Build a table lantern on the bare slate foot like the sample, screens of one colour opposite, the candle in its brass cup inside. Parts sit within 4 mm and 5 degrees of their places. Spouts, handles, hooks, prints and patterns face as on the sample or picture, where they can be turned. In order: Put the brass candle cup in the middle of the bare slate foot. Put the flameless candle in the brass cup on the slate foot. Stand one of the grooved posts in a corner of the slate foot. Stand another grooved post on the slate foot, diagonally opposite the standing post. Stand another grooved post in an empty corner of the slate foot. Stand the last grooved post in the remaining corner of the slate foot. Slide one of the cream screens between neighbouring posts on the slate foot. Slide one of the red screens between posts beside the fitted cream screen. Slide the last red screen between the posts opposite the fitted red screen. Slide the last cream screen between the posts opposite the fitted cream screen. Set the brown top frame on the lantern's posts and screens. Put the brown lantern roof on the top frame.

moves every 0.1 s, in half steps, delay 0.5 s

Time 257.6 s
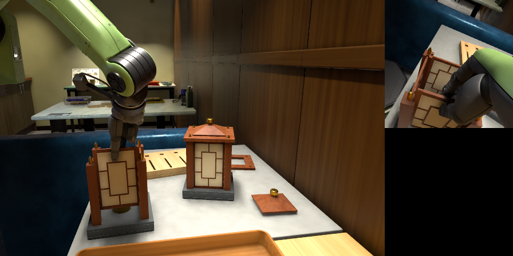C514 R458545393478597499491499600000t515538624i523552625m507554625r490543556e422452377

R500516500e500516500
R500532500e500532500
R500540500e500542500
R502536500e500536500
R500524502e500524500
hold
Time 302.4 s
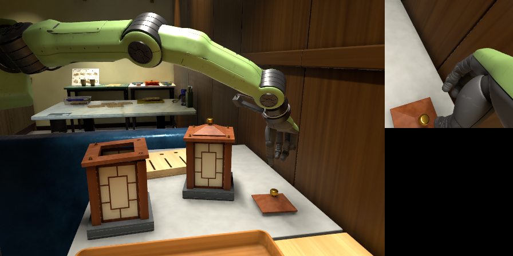C514 R557560421498600501567501575039t515520624i524573625m506573625r490540566e477486401

R500518502e500522500
R498510502
hold
hold
hold
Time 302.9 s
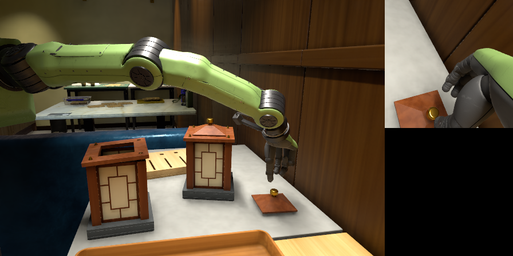C514 R557570421498600501566501575039t515520624i524573625m506573625r490540566e477497402

hold
R500512500500504498500
R502522500498506496500
R502524498498508496500
R500518500
R500510500500504498500
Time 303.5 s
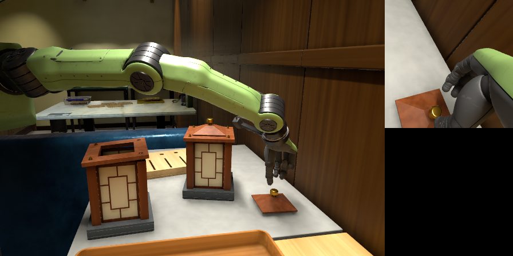C514 R557571421498600501566501575039t515520624i524573625m506573625r490540566e477498402

hold
R500500500500500500500
hold
R500502500
R500510502
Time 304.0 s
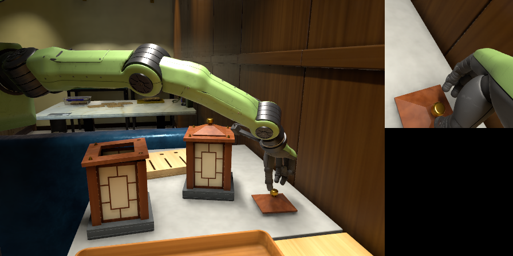C514 R558576421500600500570500572039t515520624i524573625m506573625r490540566e477499401

R500522502e500522500
R500532500e500530500
R500528500e500528500
R500514500
hold
hold
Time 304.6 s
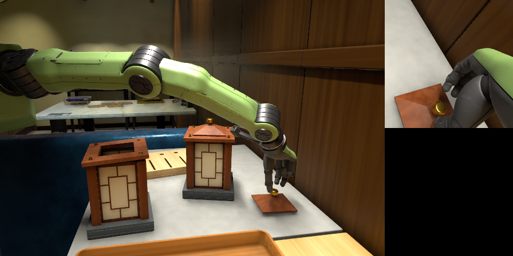C514 R558578421500600500570500571039t515520624i524573625m506573625r490540566e477501401

R498500500
hold
Rt500504500i500496500m500497500
Rt500505500i500495500m500496500
Rt500505500i500495500m500496500
